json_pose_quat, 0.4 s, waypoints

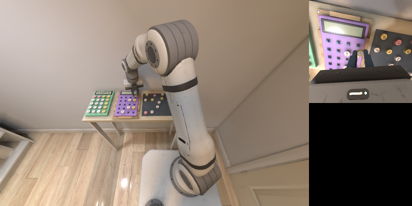R 505 297 73, 0 1 -100, 30 -96 -1, 19. Camera -1 152 628, 62 2 -79, 3 -100 0
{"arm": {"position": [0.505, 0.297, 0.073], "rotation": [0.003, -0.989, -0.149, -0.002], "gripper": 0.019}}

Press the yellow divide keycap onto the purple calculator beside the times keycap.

{"arm": {"position": [0.514, 0.307, 0.066], "rotation": [0.005, -1.000, -0.020, -0.001], "gripper": 0.009}}
